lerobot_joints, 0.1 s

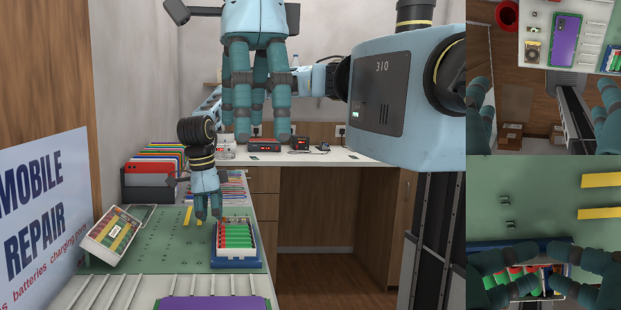R joints 88 37 -109 100 -86 75 -21, 421 -133 37, -17 1 -99, -14 -99 1, 6, tips 19 -12 109, 19 11 109, -19 13 109, -19 -13 109. L joints 119 62 -93 113 -68 105 -37, 402 250 315, 0 0 -100, 0 -100 0, 112, tips 19 66 131, 19 -66 131, -19 -66 131, -19 66 131. Torso joints 786. Base. Camera 467 616 351, -12 -97 -20, -99 12 1
{"right_j1.pos": 88.3, "right_j2.pos": 37.4, "right_j3.pos": -108.6, "right_j4.pos": 100.4, "right_j5.pos": -86.0, "right_j6.pos": 74.7, "right_j7.pos": -20.6, "right_grip.pos": 5, "right_thumb_x.pos": 18.5, "right_thumb_y.pos": -11.5, "right_thumb_z.pos": 109.0, "right_index_x.pos": 18.6, "right_index_y.pos": 10.6, "right_index_z.pos": 109.2, "right_middle_x.pos": -18.6, "right_middle_y.pos": 12.7, "right_middle_z.pos": 108.8, "right_ring_x.pos": -18.6, "right_ring_y.pos": -12.7, "right_ring_z.pos": 108.9, "left_j1.pos": 119.1, "left_j2.pos": 62.5, "left_j3.pos": -93.0, "left_j4.pos": 113.0, "left_j5.pos": -68.4, "left_j6.pos": 105.5, "left_j7.pos": -36.9, "left_grip.pos": 100, "left_thumb_x.pos": 18.6, "left_thumb_y.pos": 66.1, "left_thumb_z.pos": 131.0, "left_index_x.pos": 18.6, "left_index_y.pos": -66.1, "left_index_z.pos": 131.0, "left_middle_x.pos": -18.6, "left_middle_y.pos": -66.1, "left_middle_z.pos": 131.0, "left_ring_x.pos": -18.6, "left_ring_y.pos": 66.1, "left_ring_z.pos": 131.0, "t1.pos": 786.3, "forward.pos": 0.0, "left.pos": 0.0, "turn_left.pos": 0.0}

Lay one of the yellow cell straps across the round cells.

{"right_j1.pos": 89.6, "right_j2.pos": 40.0, "right_j3.pos": -109.5, "right_j4.pos": 102.4, "right_j5.pos": -88.2, "right_j6.pos": 74.5, "right_j7.pos": -10.1, "right_grip.pos": 13, "right_thumb_x.pos": 18.5, "right_thumb_y.pos": -14.8, "right_thumb_z.pos": 109.3, "right_index_x.pos": 18.6, "right_index_y.pos": 14.6, "right_index_z.pos": 109.7, "right_middle_x.pos": -18.6, "right_middle_y.pos": 16.2, "right_middle_z.pos": 109.2, "right_ring_x.pos": -18.6, "right_ring_y.pos": -16.2, "right_ring_z.pos": 109.2, "left_j1.pos": 119.0, "left_j2.pos": 62.4, "left_j3.pos": -93.1, "left_j4.pos": 112.9, "left_j5.pos": -68.4, "left_j6.pos": 105.4, "left_j7.pos": -37.0, "left_grip.pos": 100, "left_thumb_x.pos": 18.6, "left_thumb_y.pos": 66.1, "left_thumb_z.pos": 131.0, "left_index_x.pos": 18.6, "left_index_y.pos": -66.1, "left_index_z.pos": 131.0, "left_middle_x.pos": -18.6, "left_middle_y.pos": -66.1, "left_middle_z.pos": 131.0, "left_ring_x.pos": -18.6, "left_ring_y.pos": 66.1, "left_ring_z.pos": 131.0, "t1.pos": 786.5, "forward.pos": -0.1, "left.pos": 0.0, "turn_left.pos": 0.0}
